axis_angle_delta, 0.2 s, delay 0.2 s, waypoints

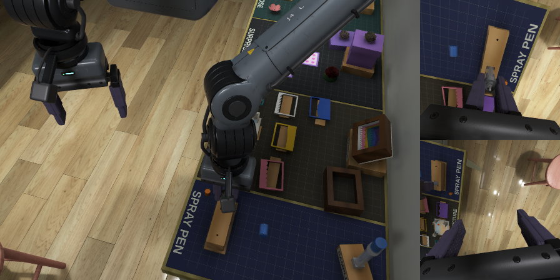R 459 41 303, 1 3 -100, 40 -91 -2, 94. L 446 285 101, 0 0 -100, 4 -100 0, 21. Base. Camera 780 341 752, -57 -16 -81, -27 96 0

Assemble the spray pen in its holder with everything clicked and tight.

right position: 0.0 0.0 0.0
left position: 0.0 0.0 0.0; rotation: 0.00 0.01 -1.00 55.2; gripper: 0.0
base: 0.0 0.0 0.0
